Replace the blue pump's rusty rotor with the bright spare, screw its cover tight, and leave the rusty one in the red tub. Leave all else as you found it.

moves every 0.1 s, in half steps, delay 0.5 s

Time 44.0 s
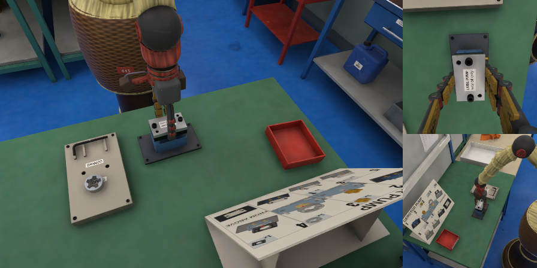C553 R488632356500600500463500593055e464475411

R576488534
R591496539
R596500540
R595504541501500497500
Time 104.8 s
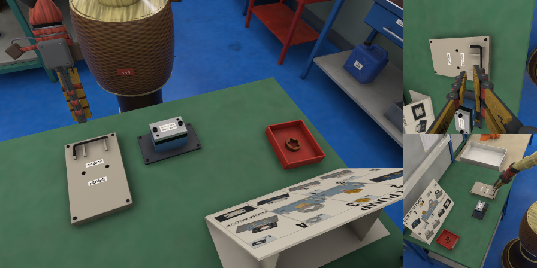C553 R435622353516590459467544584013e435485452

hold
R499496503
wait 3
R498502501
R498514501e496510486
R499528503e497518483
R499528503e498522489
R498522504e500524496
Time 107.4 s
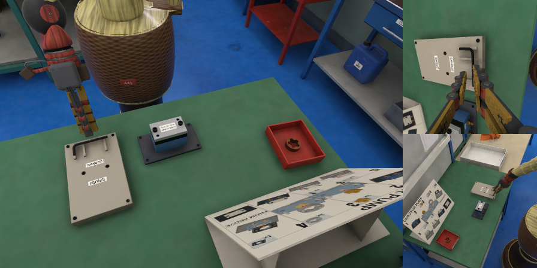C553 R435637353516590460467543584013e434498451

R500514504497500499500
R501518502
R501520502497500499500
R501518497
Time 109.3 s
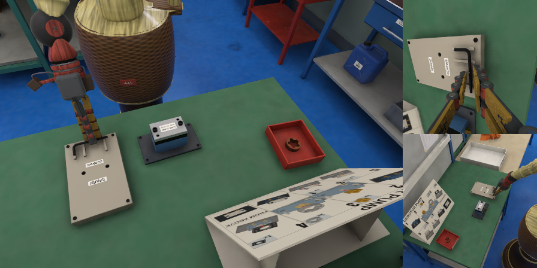C553 R436644351517589458467545583013e434505449

hold
hold
hold
hold
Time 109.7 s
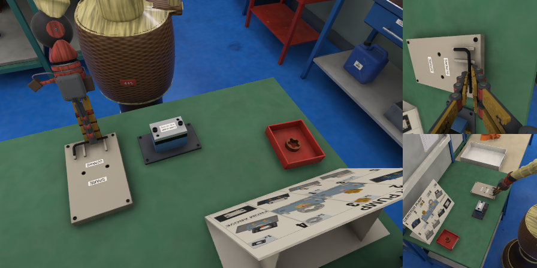C553 R436644351517589458467545583006e434505449

R499492503
R499484503
R505468501503504501500
R513458502507508500500
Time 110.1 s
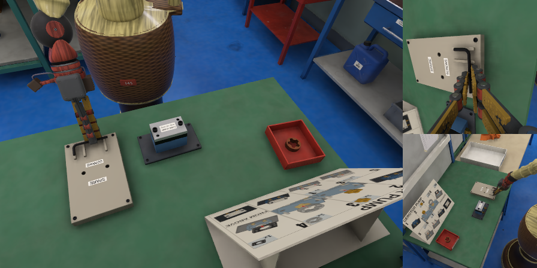C553 R436645351517589458467545583005e434505449

R527452498513516499500
R538456498521522499500
R547458497523526500500
R552460497525530499500
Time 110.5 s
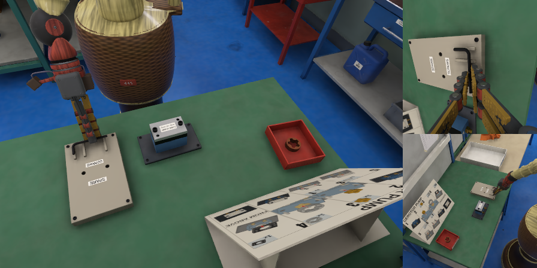C553 R436643351517589458467545583005e434504450

R556458499528532500500e527468463
R560454499531536500500
R570444500535542500500
R579442499541546499500
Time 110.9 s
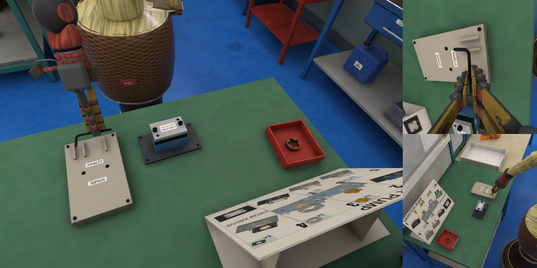C553 R442634351512593466478536591005e436491443

R582446497544544495500
R580460496546540487500
R573474498547532477500
R568486501548524467500
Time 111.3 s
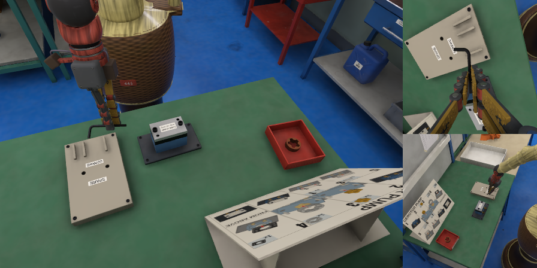C553 R454625351504598483501517599005e442482436

R568492501546520460500
R568496501547520458500
R570496500549522457500
R570498500549522457500
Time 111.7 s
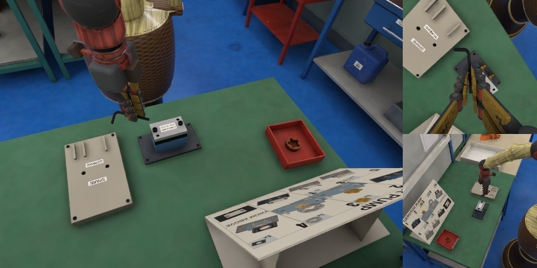C553 R473616350510598516532482593005e448485422

R569496498546520456500
R563498500544518460500
R551502500536516467500
R535508500527512475500
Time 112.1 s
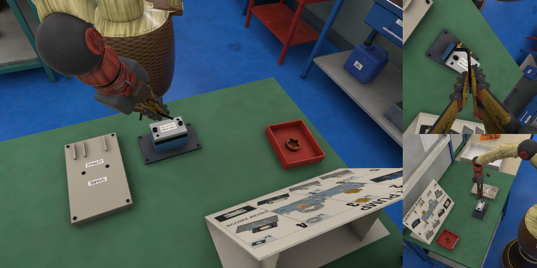C553 R485615350535585540535449579005e448492409

R517516501514508485500
R507520503
R501514502
R498508501
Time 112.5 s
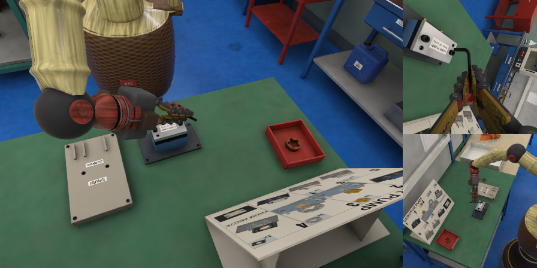C553 R500615349562554557525417550005e448510390

hold
hold
hold
R501502502501500497500
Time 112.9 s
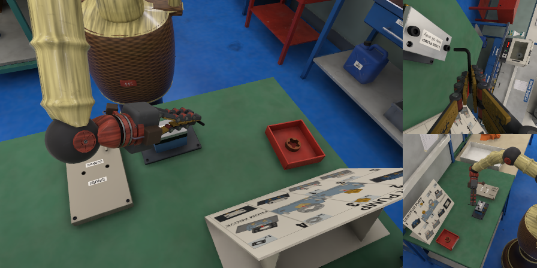C553 R503619349567545558521413544005e447516386

R503506501504498495500
R501510502
R500508500501498497500
R497504502
R497502502
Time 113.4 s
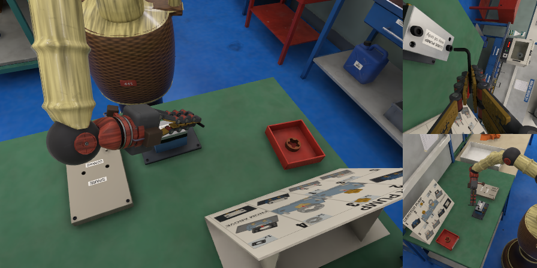C553 R503620349567546558521413544005e447517385

R496504505
R494504506
R493502509
R493502509498502501500
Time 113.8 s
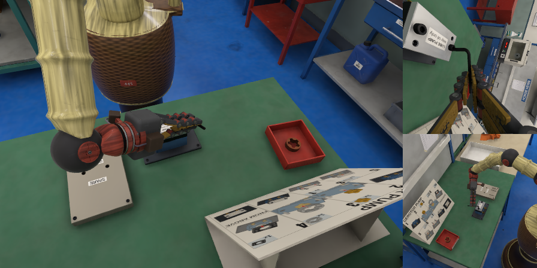C553 R504622349568543560518411543005e448520384

R493504504499508503500
R492506502502516503500
R491508501504520502500
R491508501504520502500
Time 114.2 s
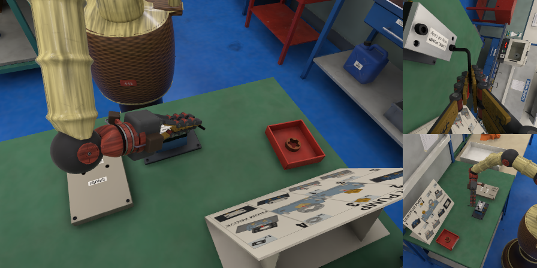C553 R503622349568543560518411542005e448521383

R491508501503520505500
R491508501503520505500
R491508501505520504500
R491506501505520504500
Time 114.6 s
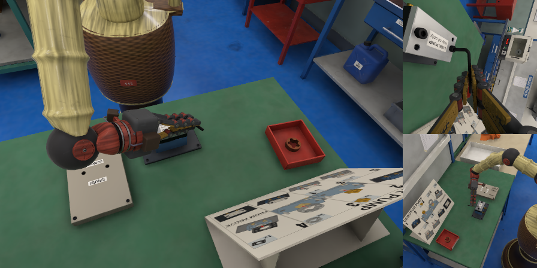C553 R503623348571543556522411541005e446519384

R491504501505520504500
R489504502504520502500
R492502502504514502500
R495502503501506502500
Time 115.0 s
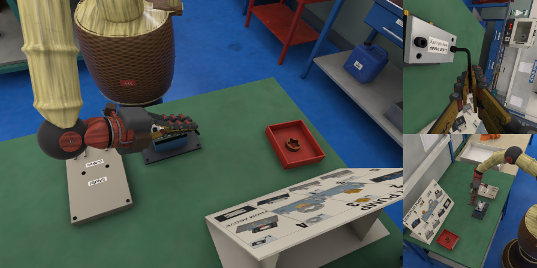C553 R501624347578543545530411533005e442516387

hold
hold
R500502504501498502500
R502502503505496504500
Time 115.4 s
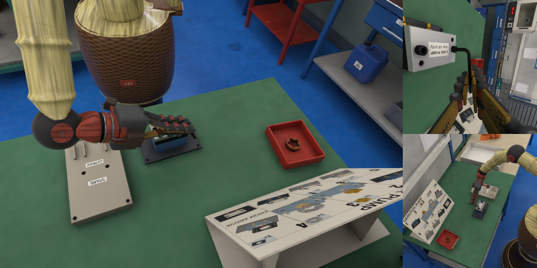C553 R500625346583543536536410525005e440514389

R503504501507498503500
R501504502507500503500
hold
R499500503500500500500
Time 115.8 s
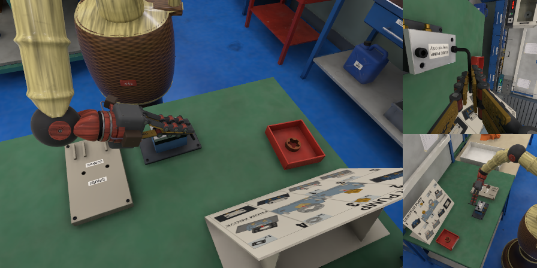C553 R500625346582544536537410524005e440514389

hold
hold
R500496504496498498500
R500494507493496497500
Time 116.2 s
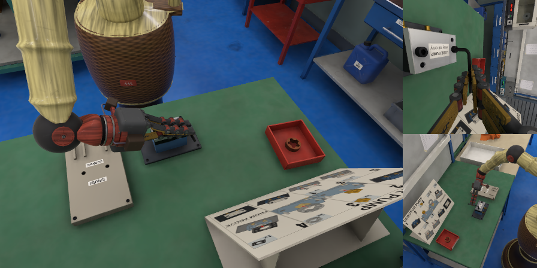C553 R500626346581544539539410520005e441515387

R500498504497498499500
R499502503503502501500
R493502500503510501500
R486502499500522500500
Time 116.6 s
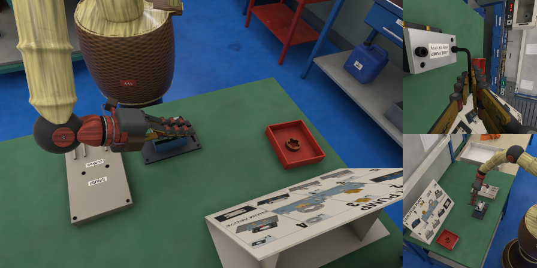C553 R500626346581544540539410520005e441516387

R481500500498528501500
R478500499498528501500
R478500502498528501500
R477500500500528500500
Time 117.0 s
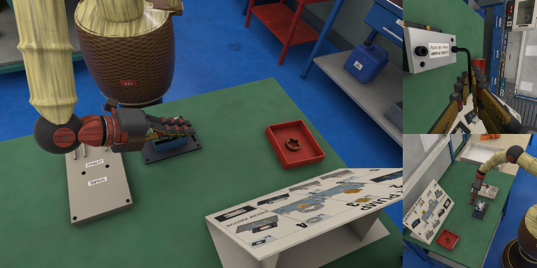C553 R500626346581543539539410519005e441516387

R476500503500528500500
R474500504501526502500
R474500504499526503500
R475500506501524502500
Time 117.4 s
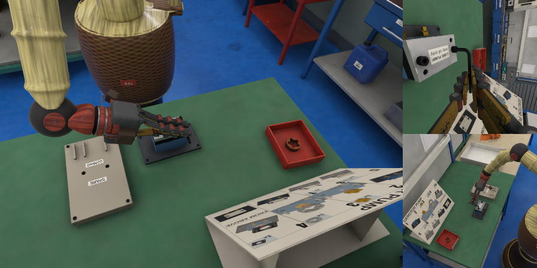C553 R498626345588543521542410511005e437511393

R477500504501514502500
hold
hold
R480500505501510502500
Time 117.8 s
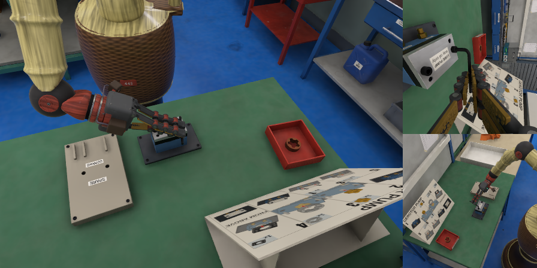C553 R495626345590543502543410503005e434507398

R475500508499522503500
R471500510499528503500
R471500510502526503500
R472500512502524503500
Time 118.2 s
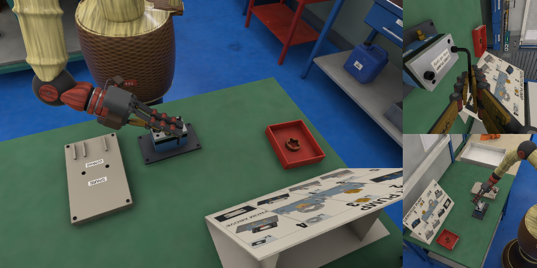C553 R494626346590543496543410500005e433505400

R471500513502524503500
R470500516503526501500
R471500518503524501500
R474500515504514502500
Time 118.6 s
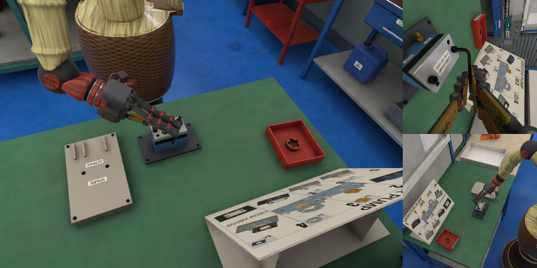C553 R492626346589543481542410493005e433503405

R479500512504504502500
hold
hold
R491498505501496502500
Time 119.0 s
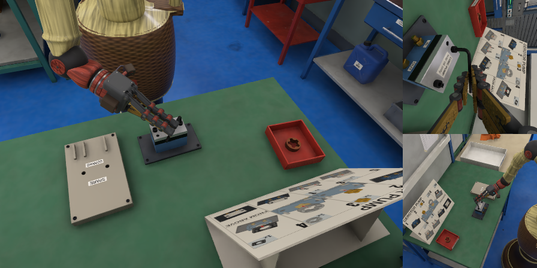C553 R490626347583542464540409485005e433500411

R501496502500492500500
R504496500500488500500
R505494497499486498500
R503490498500490500500
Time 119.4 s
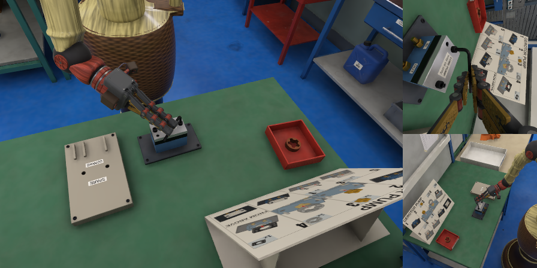C553 R489626348582543461539410483005e434499413

R500484500
R499476503
R499474503
R498482501
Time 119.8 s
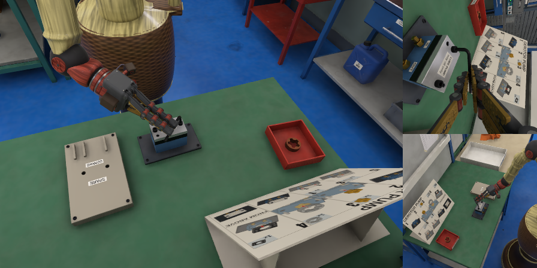C553 R490626347584543466540410485005e434499412

hold
hold
hold
R499494503499492498500
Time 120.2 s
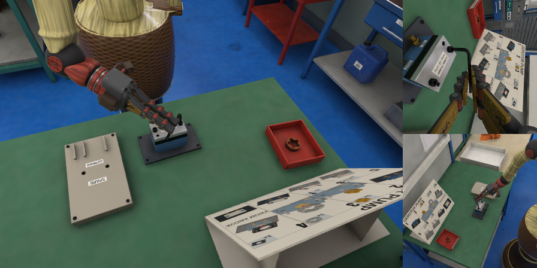C553 R490623347585543469541410486005e434498412

R499494503496484498500
R500494500495470499500
R499494498495458499500
R499492498493450497500
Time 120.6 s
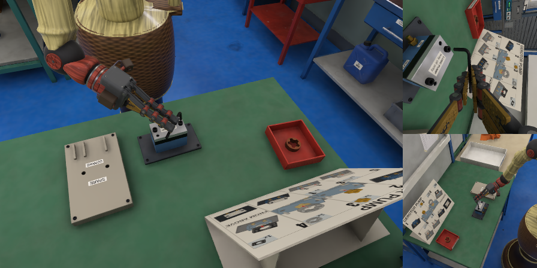C553 R490622347585543469541410486005e434497413

R498492501493446497500
R498492501493446497500
R498492501493444497500
R499492503493446497500
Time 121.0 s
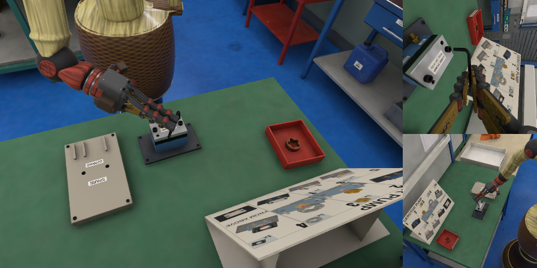C553 R490621347589542481541409495005e433499410

R500494500492446498500
R500492500491446496500
R500492500492446495500
R498492501493446497500
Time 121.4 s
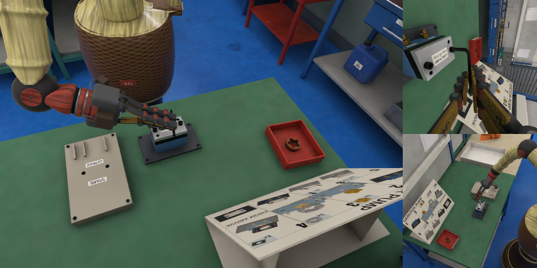C553 R490620346590540518537409517005e432508396

R498492501493446497500
R497492499492446498500
R498494501493450497500
R498498501496462498500
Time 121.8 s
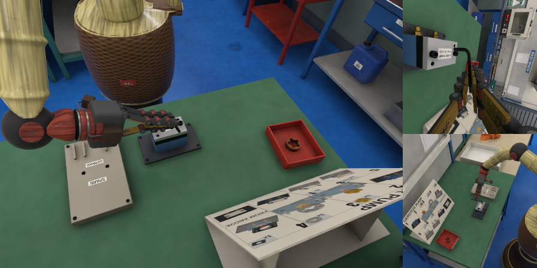C553 R490619346580540545527409532005e435514389

R499504503496476498500
R498506504497488499500
R498504504
hold
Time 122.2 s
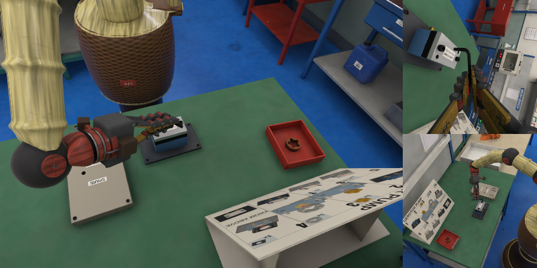C553 R489618345559542570511411544005e442523381

hold
hold
R501502502497502499500
R501508502494502501500
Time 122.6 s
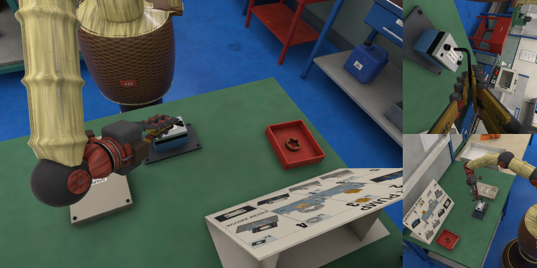C553 R489620345547542577503412547005e447529377

R501510502
R498508501
R498504501
R497504502
R495504503497500499500
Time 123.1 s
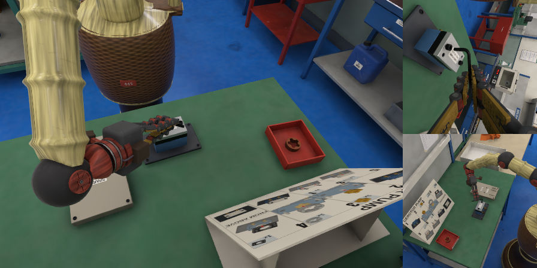C553 R490621345548544576503412548005e447528378

R491504505
hold
R491504505
R495506503500508500500
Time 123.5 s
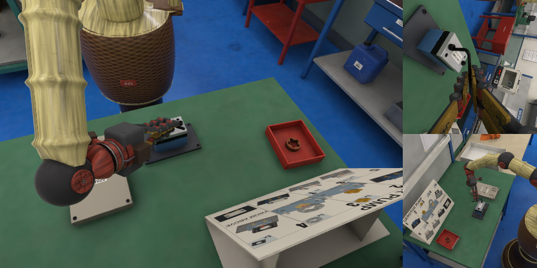C553 R490622345548544576504413549005e448529377

R495508499499516503500
R493508497500520504500
R493508497500520504500
R495510499500520504500
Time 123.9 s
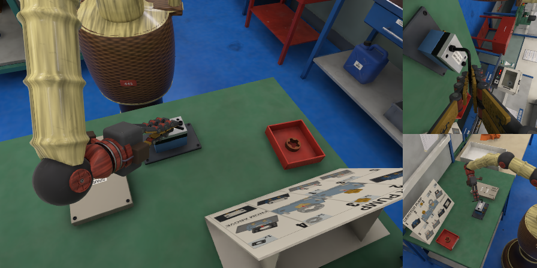C553 R489622345548545576504413549005e447529377

R493510500500520504500
R492510498502522503500
R492510498502522503500
R492510498500520504500
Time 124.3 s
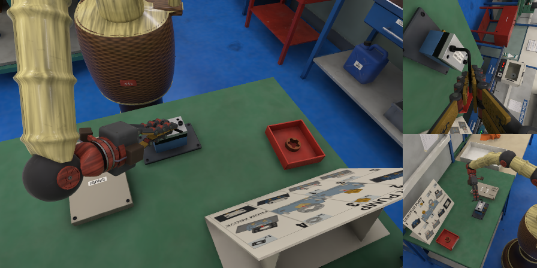C553 R488623343555545570513412546005e444527378

R492510498500518504500
R493508500499512503500
hold
R495506503498502501500
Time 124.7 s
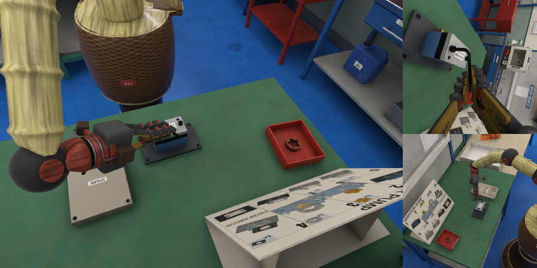C553 R488623342563545563522412541005e441525380

hold
hold
R495502503
R496496505497500499500
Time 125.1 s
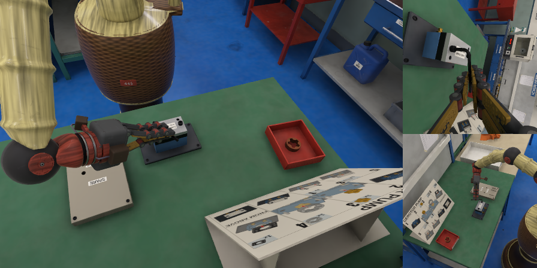C553 R487624341567546558528412538005e439523381

R497490507496494498500
R498484508498488497500
R502484511500478493500
R506486513502472492500
R509492515501468490500
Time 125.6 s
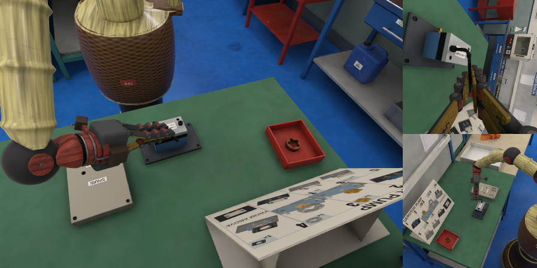C553 R487624341568546558528412537005e439523381

R508492514501466490500
R509492515501466490500
R509492515501468490500
R507490515501468490500
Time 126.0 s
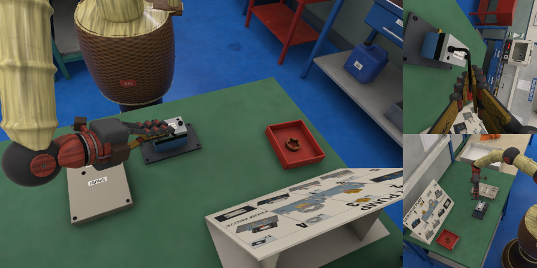C553 R487622343563544564521411541005e442526379

R507492515501468490500
R504492511500476493500
R503494510500484496500
R499494505501492497500
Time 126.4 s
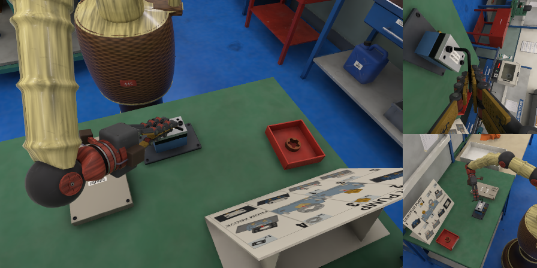C553 R489621345548540578505410543005e448531376

hold
hold
hold
R497502502488502503500
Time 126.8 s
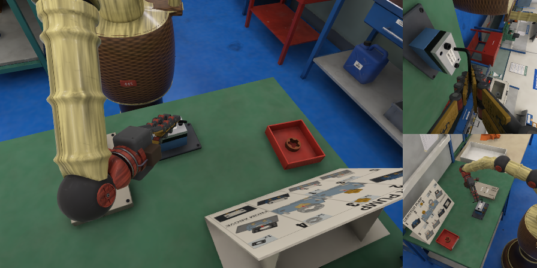C553 R491620347536537586492410543005e453535374

R495506503475504506500
R495504503479504503500
R495504503
R497506499
